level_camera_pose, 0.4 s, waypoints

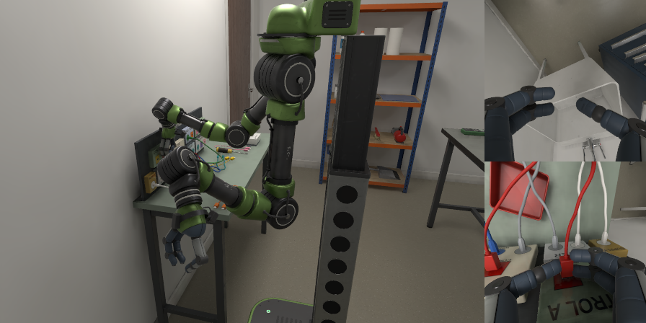R -347 525 1373, -8 98 -16, -18 -17 -97, 10, tips 0 -12 127, 12 14 131, -12 15 131. L -137 492 572, -16 96 -25, 69 -7 -72, 27, tips 0 22 129, 12 -21 131, -12 -21 130. Base. Camera 1544, 0 37 93, 100 0 0
R413631593492598484482483403010t500500500i500500500m500500500 L466623393484596475569493428027t500500500i500500500m500500500 B500500500

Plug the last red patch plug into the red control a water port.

R411631594492598484482483403000t500512493i500488493m500488494 L465623393484596475569493428027t500501501i500499500
